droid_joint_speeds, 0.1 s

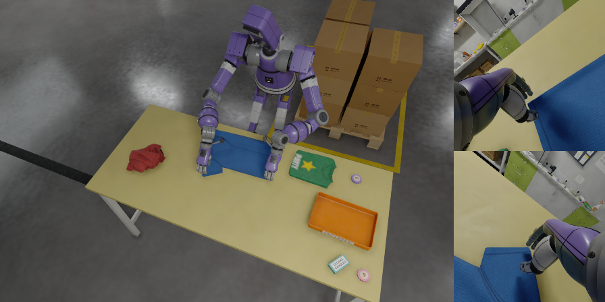R joints 80 18 -43 61 28 -64 27, 695 -152 42, 0 0 -100, 100 1 0, 40, tips 15 19 124, 21 74 125, 4 74 125, -12 75 122. L joints 67 34 -42 92 28 -73 38, 605 189 42, 0 0 -100, -100 -1 0, 37, tips 15 -21 124, 21 -72 125, 4 -73 125, -12 -73 122. Torso joints 422. Base. Camera 1470 370 1432, -53 -27 -80, -38 92 -5

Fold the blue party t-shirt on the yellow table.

[-0.05, 0.02, 0.00, 0.04, -0.01, 0.02, 0.01, 0.58, 0.000, 0.000, 0.000, 0.000, 0.000, 0.000, 0.000, 0.000, 0.000, 0.000, 0.000, 0.000, -0.04, -0.01, -0.01, -0.04, -0.03, 0.07, 0.00, 0.61, 0.000, 0.000, 0.000, 0.000, 0.000, 0.000, 0.000, 0.000, 0.000, 0.000, 0.000, 0.000, 0.000, 0.000, 0.000, 0.00]
